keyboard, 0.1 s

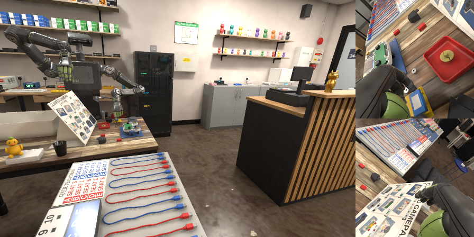R -710 137 1132, 0 100 0, 41 0 -91, 96, tips 15 -12 123, 21 106 124, 4 106 125, -13 107 122, -28 104 102. L -486 467 1291, -1 100 2, -38 -2 93, 28, tips 15 -18 124, 16 -76 125, 6 -45 65, -10 -42 58, -22 -41 53. Base. Camera 1244, 1 32 95, 100 -4 0

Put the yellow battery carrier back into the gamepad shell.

L> d9 r7 s12 x15
